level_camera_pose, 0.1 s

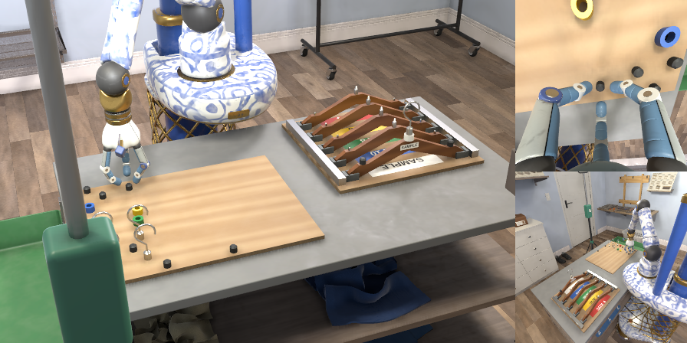R -327 872 1468, 1 100 0, -93 1 36, 32, tips 0 -24 146, 20 12 147, -21 12 146. Base. Camera 921, -1 51 86, 100 2 0
R418718617501600500407501536032t500500500i500500500m500500500 B500500500

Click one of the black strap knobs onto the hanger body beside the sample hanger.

R418722617501600500407501536024t500504500i496497500m504498500
